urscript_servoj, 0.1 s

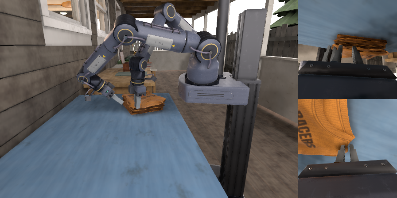R joints -53 76 -7 80 -20 43 28, 384 165 57, 8 -10 -99, -61 78 -13, 12. L joints 17 71 14 61 -8 85 -140, 481 165 77, -56 -45 -69, 62 -78 0, 27. Torso joints 582. Base. Camera 115 1050 363, 22 -93 -28, -98 -22 -2
servoj([-0.9214, 1.3267, -0.1172, 1.4001, -0.3548, 0.7447, 0.4968]) # right
rq_move(226) # right
servoj([0.3012, 1.2405, 0.2466, 1.0610, -0.1346, 1.4847, -2.4506]) # left
rq_move(193) # left
set_torso([0.582])
set_base([0.000, 0.000, 0.0000])

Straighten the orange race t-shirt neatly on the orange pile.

servoj([-0.9155, 1.3274, -0.1196, 1.4017, -0.3569, 0.7433, 0.4922]) # right
rq_move(235) # right
set_base([0.000, 0.000, 0.0002])
